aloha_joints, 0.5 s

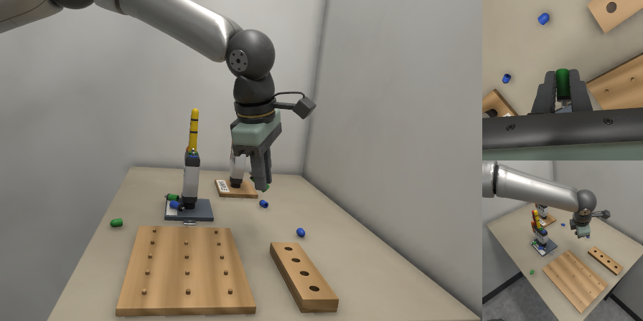R joints -14 56 -44 70 -121 -63 -6, 729 -56 116, 24 21 -95, -51 -80 -31, 15. Torso joints 498. Base. Camera 577 -678 281, 17 96 -20, 98 -15 10
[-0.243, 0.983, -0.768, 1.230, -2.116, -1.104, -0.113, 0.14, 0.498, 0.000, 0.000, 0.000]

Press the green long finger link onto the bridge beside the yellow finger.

[-0.289, 0.920, -0.773, 1.261, -2.138, -1.502, 0.420, 0.00, 0.498, 0.000, 0.000, 0.000]
